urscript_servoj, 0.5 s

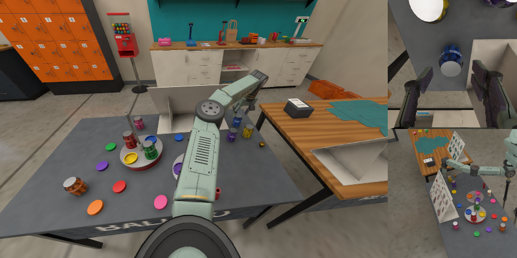R joints 9 99 95 46 93 84 125, 872 -369 880, 27 -1 -96, 2 100 0, 68. Torso joints 618. Base. Camera 239 -9 1354, 73 -8 -68, -11 -99 0
servoj([0.1615, 1.7330, 1.6563, 0.8066, 1.6198, 1.4588, 2.1844])
rq_move(110)
set_torso([0.618])
set_base([0.000, 0.000, 0.0000])

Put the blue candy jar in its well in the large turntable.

servoj([0.2002, 1.6681, 1.6817, 0.7234, 1.6420, 1.3984, 2.2197])
